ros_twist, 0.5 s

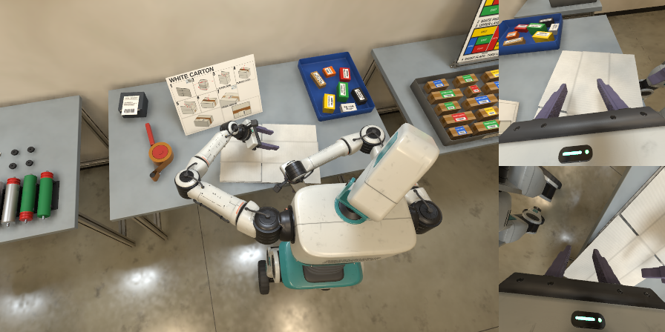R 299 93 78, 18 -10 -98, 88 45 12, 54. L 513 154 102, 13 -76 -64, -98 -20 3, 75. Base. Camera -154 318 1264, 42 -4 -91, -6 -100 1

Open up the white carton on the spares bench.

right_twist: {linear: {x: 0.032, y: 0.029, z: -0.046}, angular: {x: 0.40, y: -0.49, z: -0.91}}
right_gripper: {position: 0.034}
left_twist: {linear: {x: -0.006, y: 0.012, z: -0.095}, angular: {x: 0.15, y: -0.02, z: -0.25}}
left_gripper: {position: 0.075}
cmd_vel: {linear: {x: 0.000, y: 0.000}, angular: {z: 0.000}}
